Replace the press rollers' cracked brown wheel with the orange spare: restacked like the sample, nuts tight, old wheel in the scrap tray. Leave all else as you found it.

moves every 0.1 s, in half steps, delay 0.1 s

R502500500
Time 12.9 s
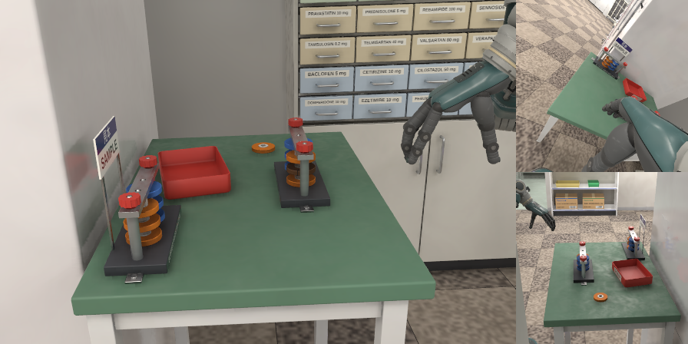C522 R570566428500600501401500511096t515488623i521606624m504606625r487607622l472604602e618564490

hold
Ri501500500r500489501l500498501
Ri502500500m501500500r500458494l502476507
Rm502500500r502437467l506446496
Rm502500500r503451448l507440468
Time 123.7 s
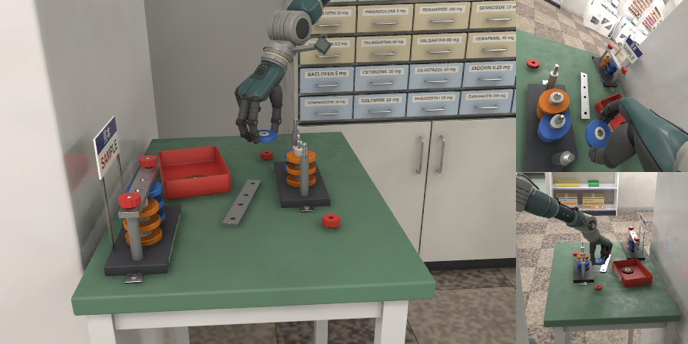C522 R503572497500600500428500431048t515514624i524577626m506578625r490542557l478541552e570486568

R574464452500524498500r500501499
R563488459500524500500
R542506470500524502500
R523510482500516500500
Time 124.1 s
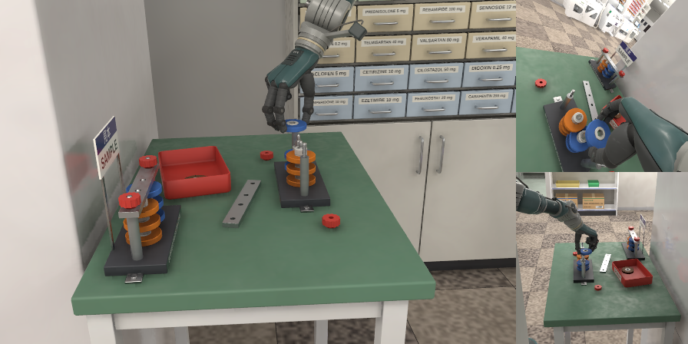C522 R516569490500600500417500445048t515514624i524577626m506578625r490543556l478541551e573491571

R509506491
R504502496
R502500498500500500500
hold
R502498498
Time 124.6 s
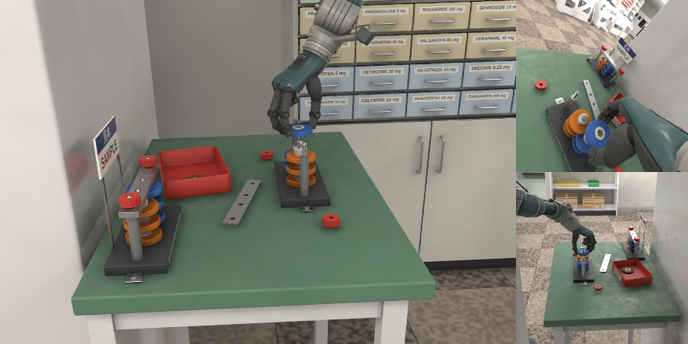C522 R517570489500600500415500447048t515514624i524577626m506578625r490543556l478541551e573492571

hold
R504502498500506500500
R506506498500512500500
R504512498500510502500
R504520498
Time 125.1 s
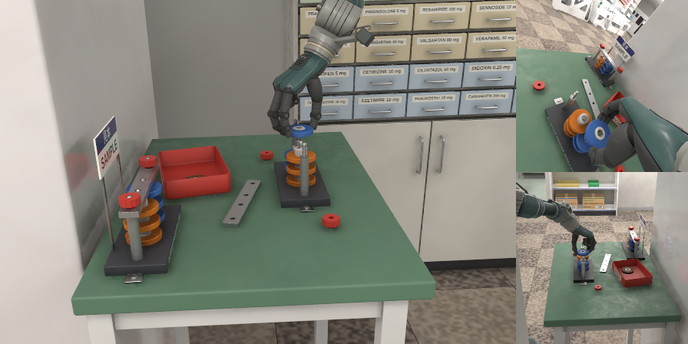C522 R517571489500600500412500452048t515514624i524577626m506578625r490543556l478541551e574494571

R502524498
R502524498
R502516498
R504508498
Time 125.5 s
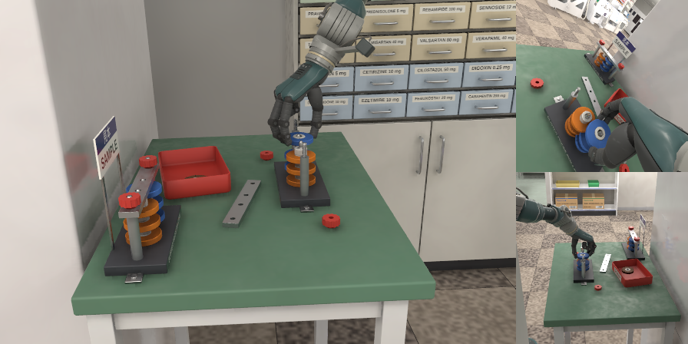C522 R517576489500600500412500452048t515515624i524577626m506578625r490543556l478541551e574497570

R504502498
hold
Rt503520497i499490498
hold
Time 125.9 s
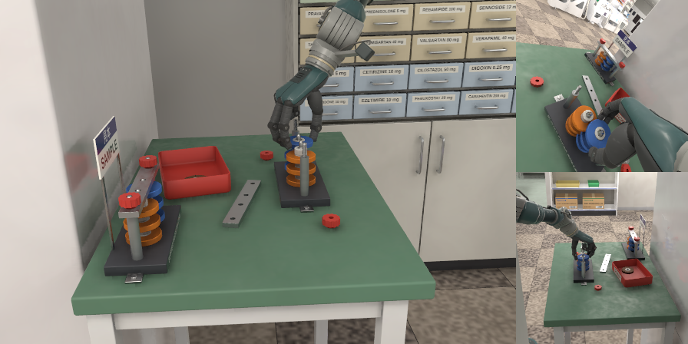C522 R517576489499600500412499452048t515515624i524577625m506578625r490543556l478541551e574498570

Rt502516498i499492499m500492499
R504502498t501506500i500497500m500497500
Rt500499500i500500501m500501500
R502502498t500498500i500501500
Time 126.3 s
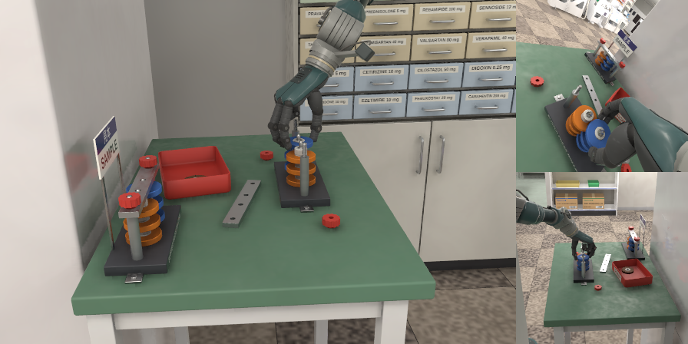C522 R517577489500600500412499452050t515514625i524579626m506580626r490543556l478541551e574498570

Rt500498500i500501500m500501500
Rt500498500i500502500m500502500
R502498498t500495500i500506500m500505500r500500501l500500501
R502486498t500491500i500510500m500509500r500500503
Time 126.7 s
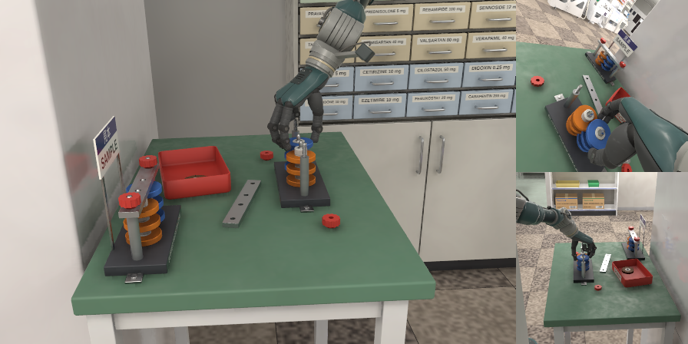C522 R517577489500600500412500452059t515509625i524584626m506584626r490542557l478541552e574498570

R502472498t500493500r500499503l501498505
R502476498i500504499m500504499r500498506l500499503e498478504
Rr500498505l501498504e496488498
Rr500500504l501498503
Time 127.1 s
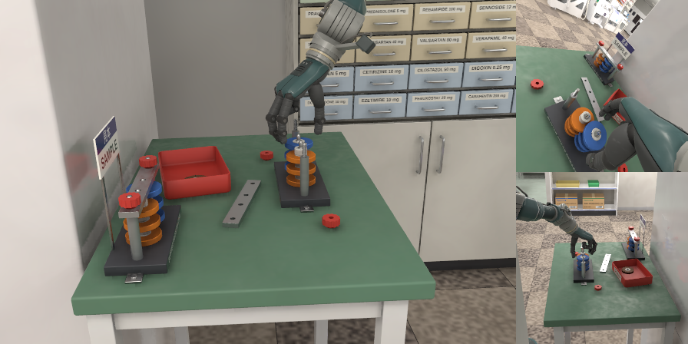C522 R517573489500600500412500452071t515504625i524589625m506590625r490540563l479539556e573495570

Rr500500502l501499503
R500496496500502500500t500501499i500497500m500498500r500500503l500500503
R489482487500512500500t500507499i500491500m500492500
R476468476502524500500t500512500i500487500m500488500
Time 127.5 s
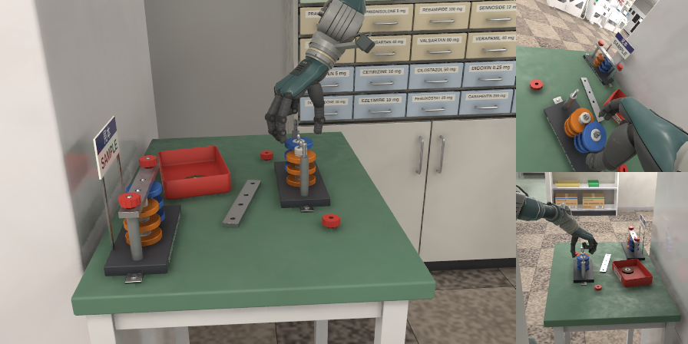C522 R515570487500600500409500458061t515508624i524583625m506584625r490540566l479539560e573495569

R456474459502532500500t500503500i500498500m500499500
R439492443500532500500t501509500i499497500m500497500r500500498l500501498
R435514437500532500500t500503500i500497500m500496500r499500500l500501500
R435530439502532500500t500504500m500495500e447530414
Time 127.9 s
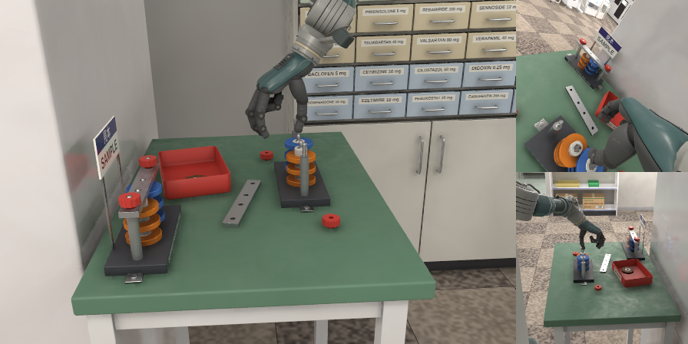C522 R502570476501600500402501481047t515516624i524578625m506578625r490540566l478539559e562499556

R441544445502532502500i500499500m500499500r500500501l500500501e454534411
R448554450500532502500t501510499i499496499m500497499r500500498l501500498e467544412
R458568459500532502500t500501500i500499500m500499500r501500500l501500500e479552417
R467576469500532502500t500507500i500496500m500495500r500500499l500500499e488554423
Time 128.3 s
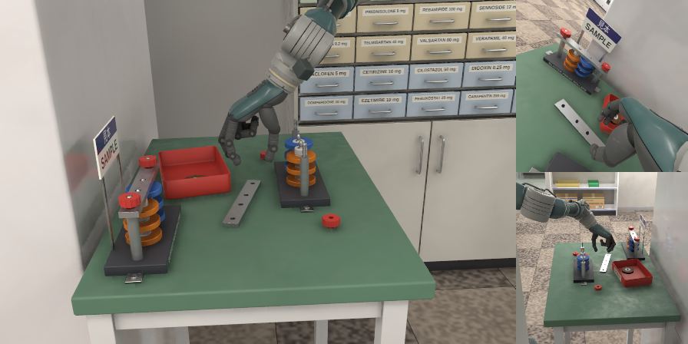C522 R491583466501600500400501505040t515521624i523575625m506576625r490540565l479539559e554507537

R482568481500532502500t500496501i500502501m500500501r500500501l500500501
R493550493502532502500
R500528498502520502500i500502500
R502514498t500498500
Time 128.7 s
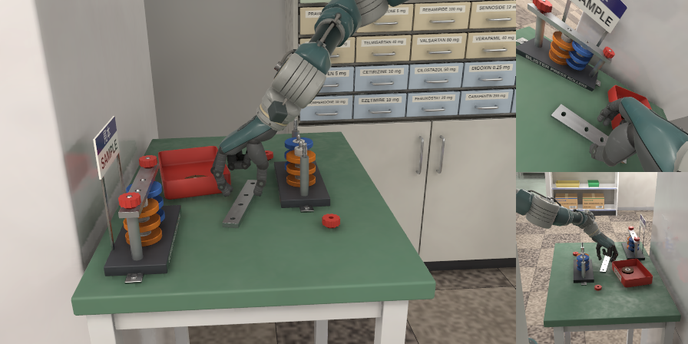C522 R489593464500600500403500524043t515518625i523576625m506576625r490540566l479539560e554516527

hold
hold
hold
R502506498500498500500t500506500i500495500m500495500
R502512498500496500500
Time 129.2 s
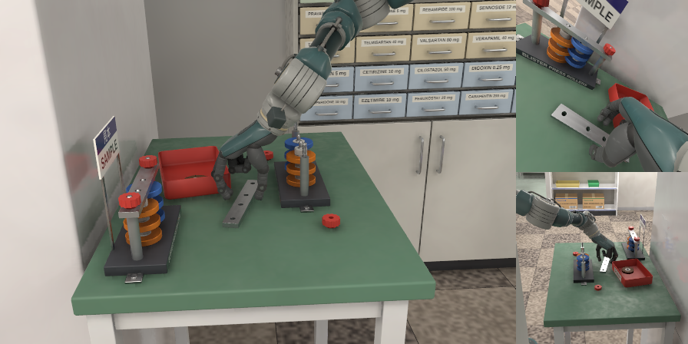C522 R489593464500600500403500523043t515518625i523576625m506576626r490540566l479539560e554516526

R502514498t500506500i500495500m500495500
R500510498t500505500i500495500m500495500
R502506498t500505500i500495500m500495500
Rt500505500i500495500m500495500
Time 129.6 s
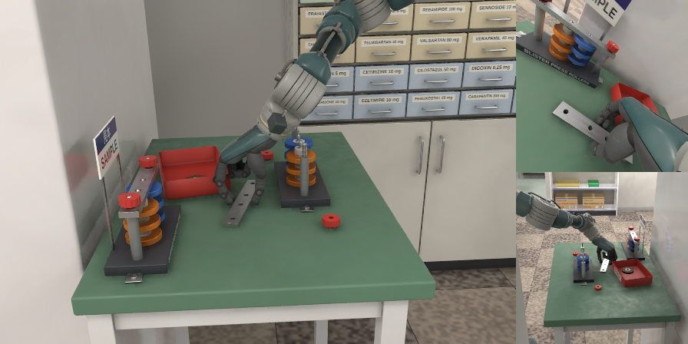C522 R489596464500600500402500522030t515524625i523569625m506569625r490540566l479539560e554517526

Rt500506500i500495500m500495500
R500506498500500500500t500502500i500498500m500500499
Rt501509497i500498499m500497498r500500499l500500499
R502506500t502517495i499495498m500494497r500500497l500500497
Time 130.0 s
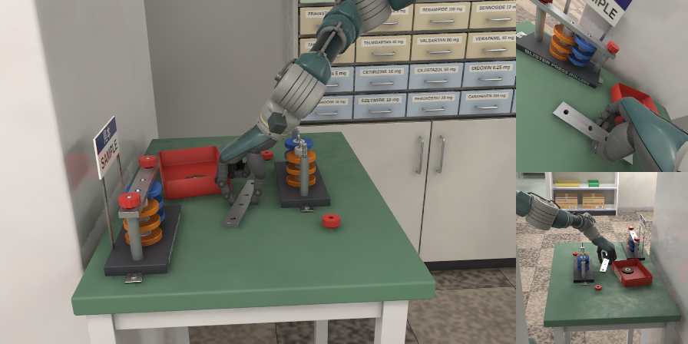C522 R489596464500600500402500521025t514525625i524566625m506566625r490540566l479539559e554518526

Rt503522493i499492497m500491497
Rt502520494i499492498r500500497l501500497
Rr500500497
Rt502519495r500500497l501501498
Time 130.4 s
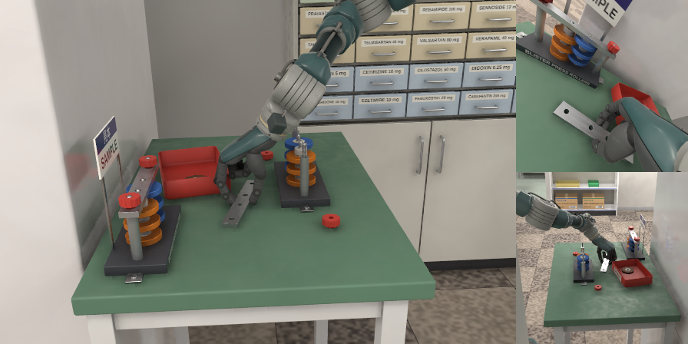C522 R489596464500600500402500521023t515528624i524565625m507566625r490540562l479540556e554518526

hold
Rr500500497l500500498
hold
R504500500m499491497r500501497l500500498
R504490500
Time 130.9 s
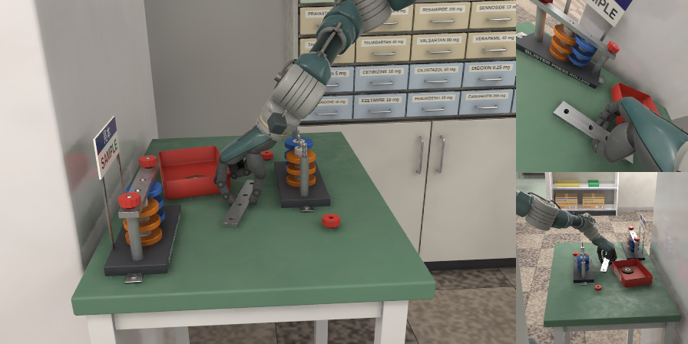C522 R489596464500600500402500521023t515528624i524566625m507566625r490540558l479540553e554518526

R504468502500496500500
R506442501500492500500i499491498r499501499l500501499e492464525
R517422509500490500500e493452539
R528416518500488500500e498450552
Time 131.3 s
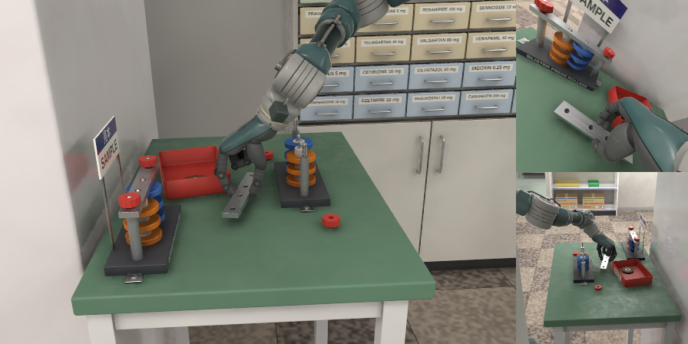C522 R490587465500600500402500518023t515528624i524566625m506566625r490542557l478541552e553511532

R540420527500488500500t502518495r500501499l500501499
R551428532500490500500
R559436537500490500500
R566446541500488500500
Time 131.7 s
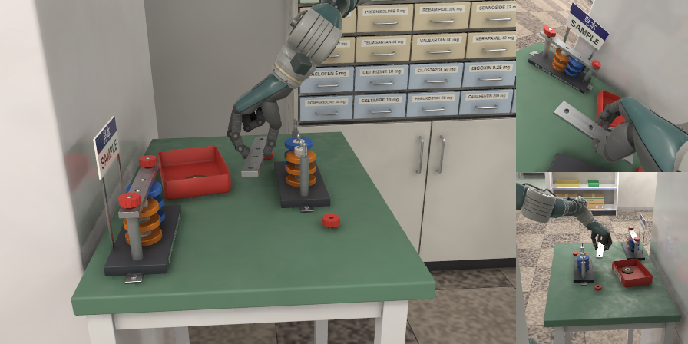C522 R499571471499600500400500509023t515528624i524566625m506566625r490542556l478542551e557503547

R568460544500488500500e536472569
R568472544502490498500e537474563
R555490534502490498500e534486551
R538506521500490498500e527498534
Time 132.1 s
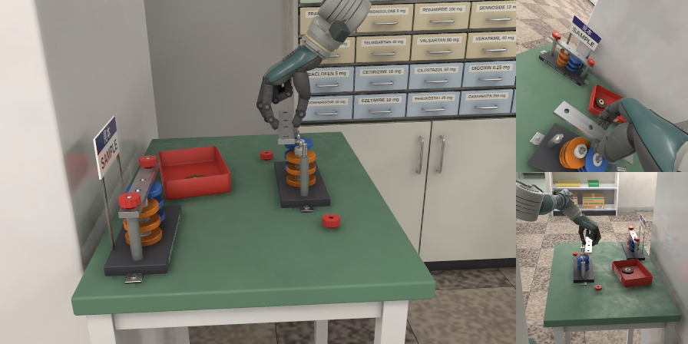C522 R515563482499600500400499500023t515528624i524566625m506566625r490542556l478542551e564498560

R521510510e516500519
R508504501500498500500
hold
hold
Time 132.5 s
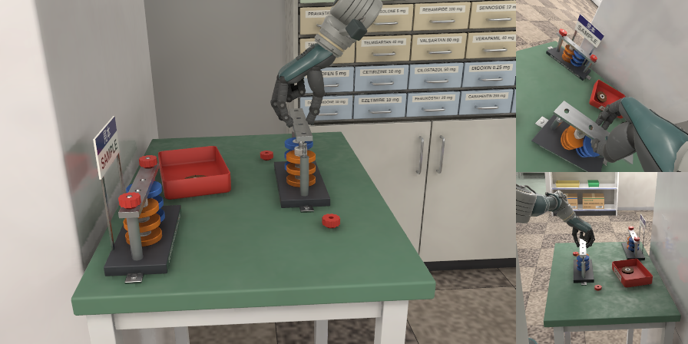C522 R517565483500600500400500497023t515528624i524566625m506566625r490542556l478542551e566498562

hold
R502500500
R504504500500498500500
R506506499
R504506498500498500500
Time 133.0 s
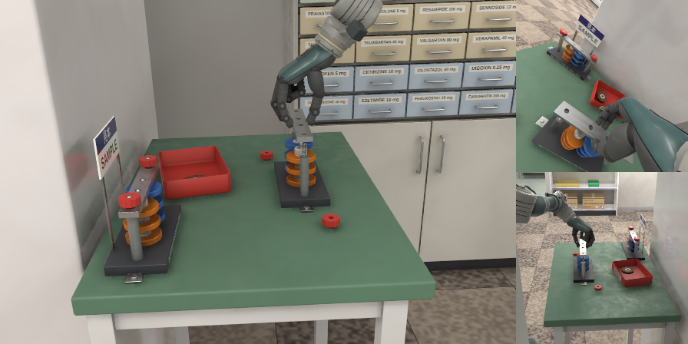C522 R517566484500600500400500496023t515528624i524566625m506566625r490542556l478542551e567498563

R502506498
R502506498
R502504498
R502504498
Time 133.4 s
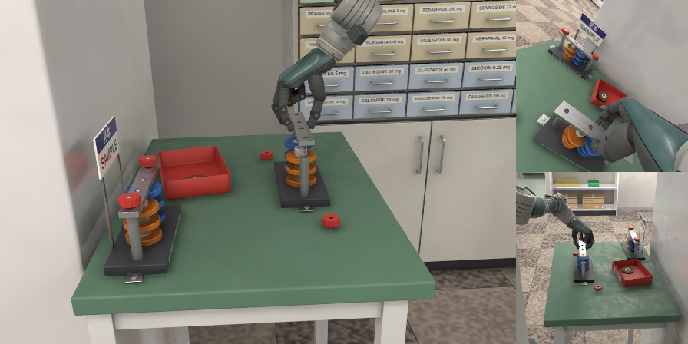C522 R517567484500600500400500496023t515528624i524566626m506566625r490542556l478542551e567499563

R502506496
R504508496
R504510498
R502510498
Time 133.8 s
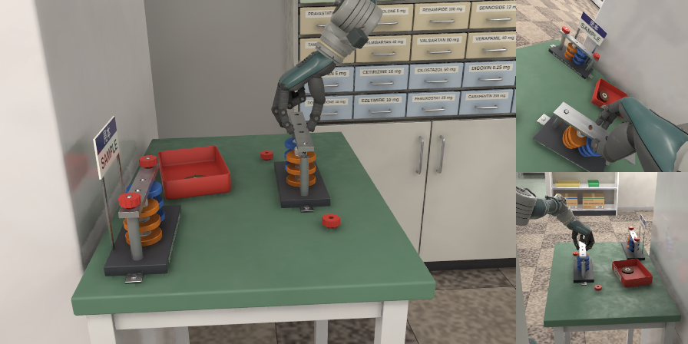C522 R518569484500600500400500496023t515528624i524566626m506566625r490542556l478542551e567500562

R502510498t501518495i499490497r500501500
R502512500
R502512500
R502498498
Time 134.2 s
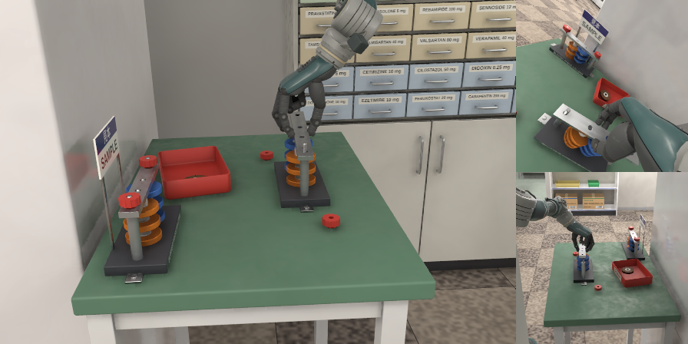C522 R517570483499600500400499496023t516528625i524565625m506565625r490543556l478542551e567501562

hold
hold
R502498500
hold
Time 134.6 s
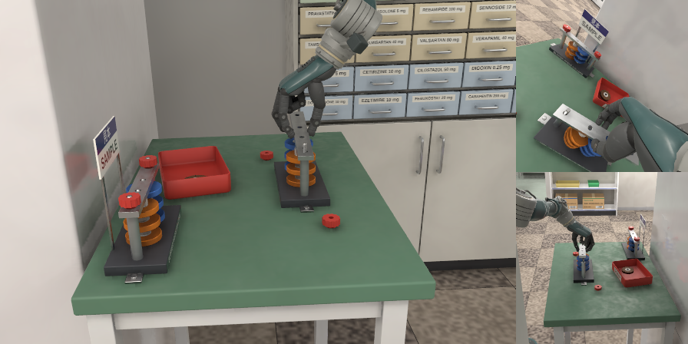C522 R517570483500600500400500496023t516528625i524565625m506565625r490543556l478542551e567501562

hold
R502500500
R502502498
R502504496t500518494m500493498
R502508496
R502510498
R502498498
